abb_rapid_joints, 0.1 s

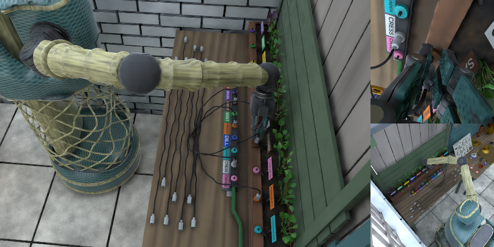R joints 120 31 39 81 101 80 -51, 877 -383 152, -2 -45 -89, 100 -2 -1, 13. Torso joints 597. Base. Camera 649 -1117 1246, -3 57 -82, 100 6 0
MoveAbsJ [120.3,31.1,39.0,81.2,101.0,80.2,-51.2], vmax, fine, tool0;
g_MoveTo 12.5;
Set_torso [597.2];
Set_base [0.0,0.0,0.0];

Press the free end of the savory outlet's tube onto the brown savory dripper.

MoveAbsJ [119.6,31.1,38.9,81.2,100.7,79.5,-50.9], vmax, fine, tool0;
g_MoveTo 0.0;
